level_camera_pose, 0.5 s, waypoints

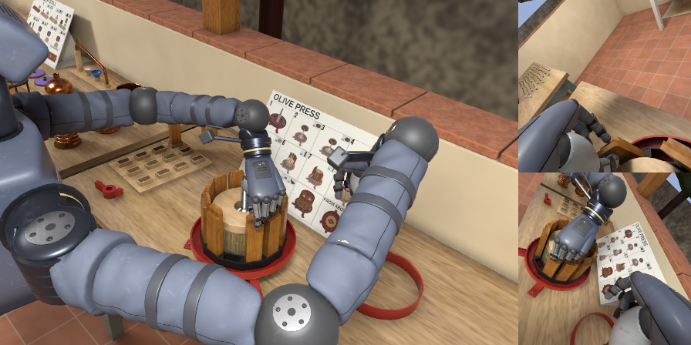R 186 512 660, 0 100 0, -27 0 96, 49, tips 15 3 125, 15 90 125, 6 44 75, -10 40 66, -22 39 60. L 21 635 761, 1 100 -2, -28 2 96, 10, tips 16 -28 124, 16 -60 125, 7 -45 63, -10 -43 56, -22 -41 51. Base. Camera 833, 2 56 83, 100 -4 0
R546628415500600500473500596049t500500500i500500500m500500500r500500500l500500500 L505659440501600498472502596010t500500500i500500500m500500500r500500500l500500500 B500500500

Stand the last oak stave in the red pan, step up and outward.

Rl501500499 L496638456501600499434501575040t500519500i499476500m499500508r500502508l501502507
